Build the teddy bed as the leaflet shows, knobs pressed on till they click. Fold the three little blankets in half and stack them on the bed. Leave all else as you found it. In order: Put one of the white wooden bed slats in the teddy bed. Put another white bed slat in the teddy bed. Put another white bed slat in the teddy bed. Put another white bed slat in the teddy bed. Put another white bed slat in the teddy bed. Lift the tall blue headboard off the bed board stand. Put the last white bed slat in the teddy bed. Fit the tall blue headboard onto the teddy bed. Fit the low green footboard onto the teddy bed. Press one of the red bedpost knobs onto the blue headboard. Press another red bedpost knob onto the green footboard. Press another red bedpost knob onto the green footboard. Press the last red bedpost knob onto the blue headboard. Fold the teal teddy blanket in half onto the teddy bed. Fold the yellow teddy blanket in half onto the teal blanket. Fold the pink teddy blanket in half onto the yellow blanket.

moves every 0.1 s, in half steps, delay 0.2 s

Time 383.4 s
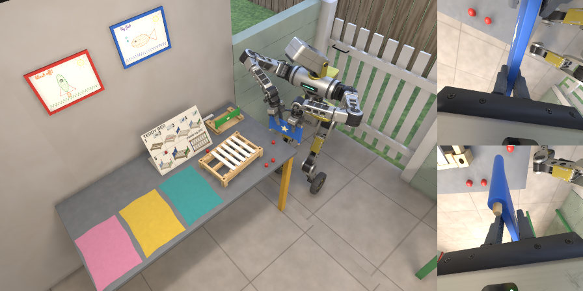C548 R567839587526594478564500577036e522768662 L586842571500600500564500577012e650787538

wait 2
R497492503
R494480505
R489462507
R486448512
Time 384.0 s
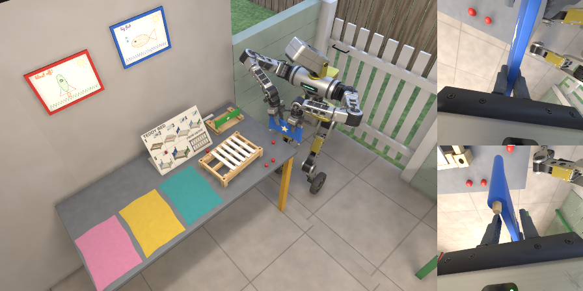C548 R567838587526594478564500577036e522768662 L586842571500600500564500577012e650787538

R478436518
R467432523
R450456532501488503500
R435484538503476505500e485518539
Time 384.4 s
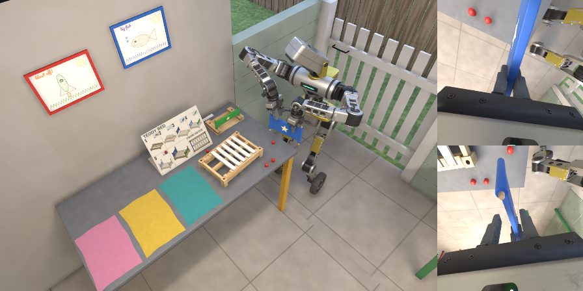C548 R564827590526594478564500576036e521767668 L586842571500600500564500577012e650787538

R426506542503472505500e482526536
R422516540502472507500e480530536
R422522540504472508500e483530533
R422522542504472508500e487530529
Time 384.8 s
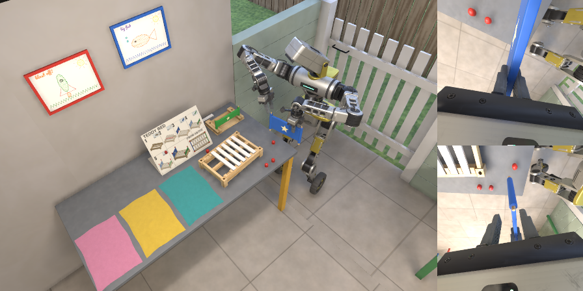C548 R550822598527595483553501585036e518770678 L586842571500600500564500577012e650787538

R422522542502472507500e488528530
R422520540502472507500
R422520540504472508500
R422520542504472508500
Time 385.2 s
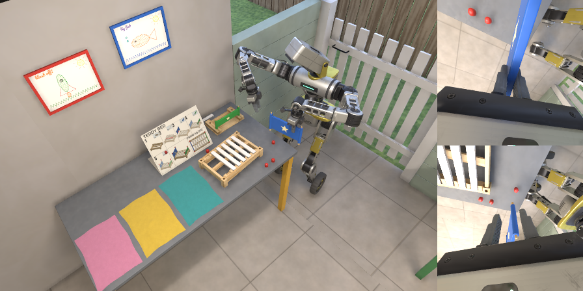C548 R532826607525596490533502594036e515777685 L586842571500600500564500577012e650787538

R422522542502472507500
R422522542502472507500e496516518
R424522543502472507500e498512518
R427522546499472508500
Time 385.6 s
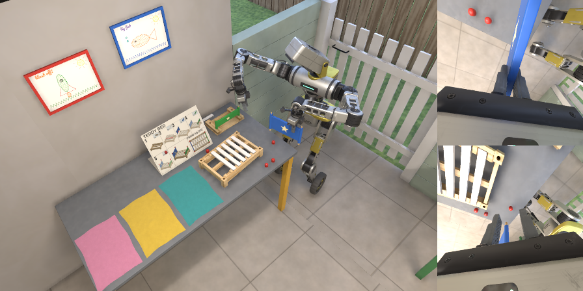C548 R515831617522598496512501599036e513783690 L586842571500600500564500577012e650787538

R429526547496472507500
R430530549491472508500
R432530550489470507500
R436530551487470507500
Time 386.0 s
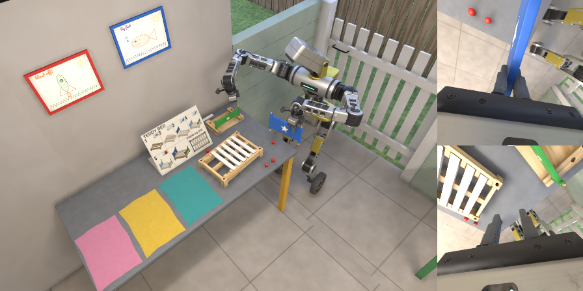C548 R498836627517599499490502599036e512787695 L586842571500600500564500577012e650787538

R436532551487470507500
R436532551489472507500e507518530
R438532552489472507500
R438532552487470507500
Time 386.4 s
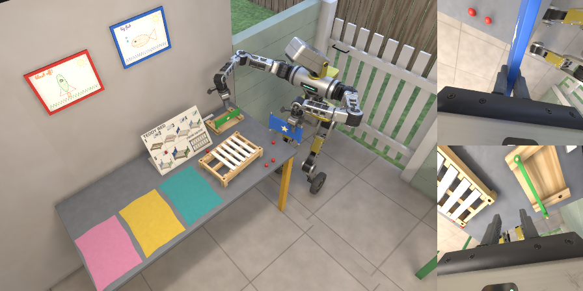C548 R483843638513599493468511594036e513794703 L586842571500600500564500577012e650787538

R442540551490472505500
R446548550491476503500
R455556549493484502500
R462562547496492501500
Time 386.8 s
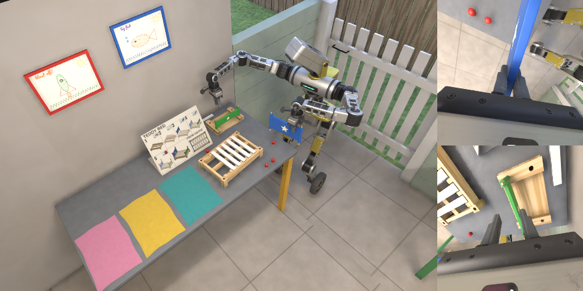C548 R469851649511599487448517584036e514799707 L586842571500600500564500577012e650787538

R465566544498496499500
R468566540498496499500
R474558536498496499500
R480546529498496499500
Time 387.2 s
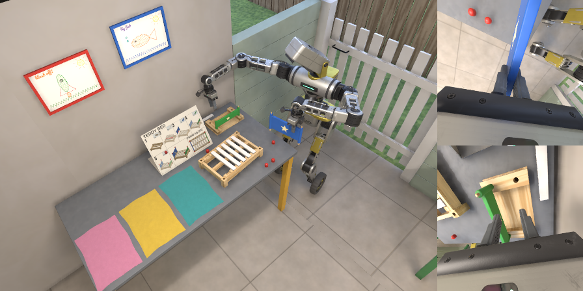C548 R460865660513598484441520578036e513803707 L586842571500600500564500577012e650787538

R488532519
R492520512
R496508507500500500500
hold
